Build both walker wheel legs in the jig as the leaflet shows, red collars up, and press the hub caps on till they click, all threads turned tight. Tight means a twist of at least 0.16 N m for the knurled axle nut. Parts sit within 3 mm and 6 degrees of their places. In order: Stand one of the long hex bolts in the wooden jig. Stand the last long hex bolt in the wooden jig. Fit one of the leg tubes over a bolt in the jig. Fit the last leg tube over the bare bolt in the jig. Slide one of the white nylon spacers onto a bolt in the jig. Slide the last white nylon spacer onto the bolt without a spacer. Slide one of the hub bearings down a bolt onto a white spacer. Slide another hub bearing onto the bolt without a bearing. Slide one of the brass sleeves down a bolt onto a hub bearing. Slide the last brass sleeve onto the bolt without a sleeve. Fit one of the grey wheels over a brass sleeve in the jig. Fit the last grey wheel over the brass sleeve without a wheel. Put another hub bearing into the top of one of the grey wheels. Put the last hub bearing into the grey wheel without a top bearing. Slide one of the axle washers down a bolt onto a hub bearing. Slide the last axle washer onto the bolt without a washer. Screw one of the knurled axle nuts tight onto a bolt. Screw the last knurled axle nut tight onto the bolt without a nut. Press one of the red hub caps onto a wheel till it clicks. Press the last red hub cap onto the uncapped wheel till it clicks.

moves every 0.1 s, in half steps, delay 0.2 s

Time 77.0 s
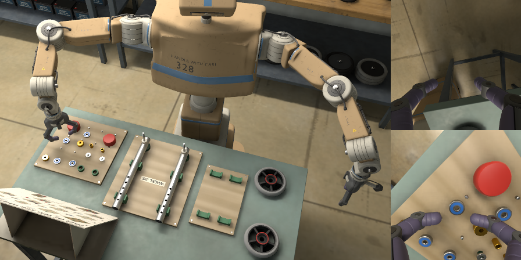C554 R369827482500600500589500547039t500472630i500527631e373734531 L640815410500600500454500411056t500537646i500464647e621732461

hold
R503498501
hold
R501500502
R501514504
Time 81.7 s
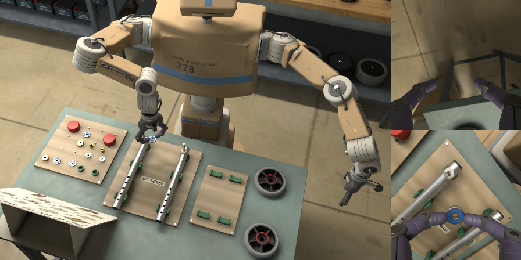C554 R467805464499600500589501547021t500480631i500518631e419712483 L640815410500600500454500411056t500537646i500464647e622731461

R604498482
R586498486
R566498490
R535498497
R511498501
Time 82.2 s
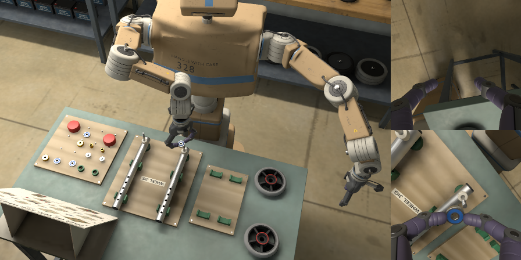C554 R493805459499600501589501547021t500480631i500518631e445715477 L640816410500600500454500411056t500537646i500464647e622731461

hold
hold
R499498503499500498500
hold
R494500508
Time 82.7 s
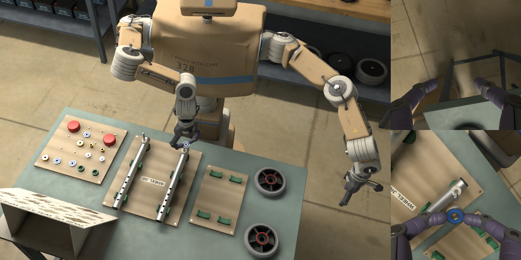C554 R496805458500600500588500547021t500480631i500518631e449715477 L640815410500600500454500411056t500537646i500464647e621731461

R489504523
R484508529
R488510521
R493512511
R497516505e510506499
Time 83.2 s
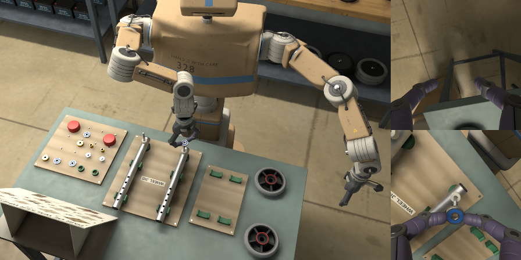C554 R494807462500600500588500547021t500480631i500518631e447716477 L640815410500600500454500411056t500537646i500464647e621731461

R499526504
R499538504
R497546503
R497548503
R499538503
